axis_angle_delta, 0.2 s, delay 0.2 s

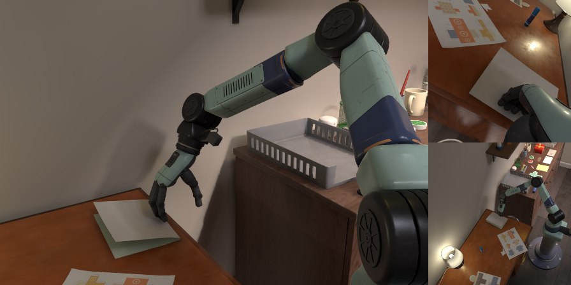R 567 60 786, -11 -15 -98, 7 99 -16, 76, tips 15 2 125, 21 92 125, 4 93 126, -13 93 122, -28 94 107. Camera -248 457 1278, 81 -49 -34, -52 -85 -1

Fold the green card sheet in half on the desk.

position: -0.6 0.0 -3.1; rotation: 0.60 0.65 -0.46 0.2; gripper: 7.6; thumb: 0.0 0.1 0.0; index: 0.0 0.0 0.0; middle: 0.0 0.0 0.0; ring: 0.0 0.0 0.0; little: 0.0 0.1 0.0
